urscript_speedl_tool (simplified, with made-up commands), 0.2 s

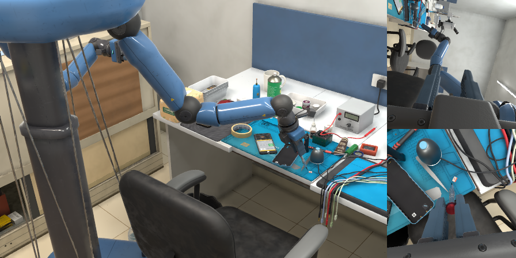R 343 911 1447, 36 92 18, 45 0 -89, 16. L -272 677 1884, 86 1 -52, 0 -100 -1, 35. Base. Camera 1774, -2 49 87, 100 4 0

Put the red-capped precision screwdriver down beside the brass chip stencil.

right: speedl(in_tool([0.000, 0.000, 0.000, 0.00, 0.00, 0.00]), a=5)
right: rq_move(228)
left: speedl(in_tool([0.000, 0.000, 0.000, 0.00, 0.00, 0.00]), a=5)
left: rq_move(161)
set_base([0.000, 0.000, 0.00])
